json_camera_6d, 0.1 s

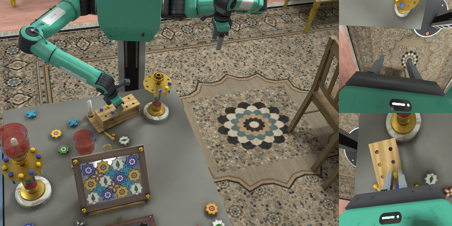R -241 -31 1871, 22 48 85, 56 65 -52, 15. L 207 -310 1676, -7 66 74, -15 -74 65, 65. Base. Camera 2298, 7 -66 -75
{"right": {"position": [-0.241, -0.031, 1.871], "rotation": [0.798, -0.590, 0.128, 0.561, 0.646, -0.518], "gripper": 0.015}, "left": {"position": [0.207, -0.310, 1.676], "rotation": [-0.986, 0.067, -0.154, -0.152, -0.745, 0.650], "gripper": 0.065}, "base": [0.000, 0.000, 0.000]}

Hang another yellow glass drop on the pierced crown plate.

{"right": {"position": [-0.239, -0.053, 1.846], "rotation": [0.798, -0.589, 0.128, 0.560, 0.646, -0.519], "gripper": 0.000}, "left": {"position": [0.207, -0.310, 1.676], "rotation": [-0.986, 0.067, -0.154, -0.152, -0.744, 0.650], "gripper": 0.065}, "base": [0.000, 0.000, 0.000]}
